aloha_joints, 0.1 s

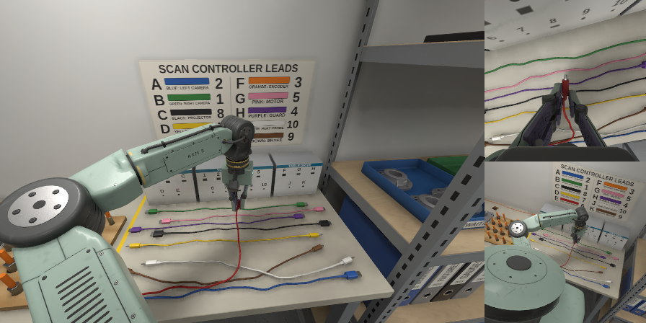R joints -49 110 81 103 -111 -93 -42, 705 -50 75, 3 -1 -100, -24 -97 1, 11. Torso joints 596. Base. Camera 246 -10 490, 86 -10 -49, -11 -99 0
[-0.861, 1.920, 1.405, 1.799, -1.933, -1.618, -0.734, 0.09, 0.596, 0.000, 0.000, 0.000]

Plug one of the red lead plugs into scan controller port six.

[-0.919, 1.906, 1.448, 1.721, -1.898, -1.610, -0.764, 0.00, 0.597, 0.000, 0.000, 0.000]
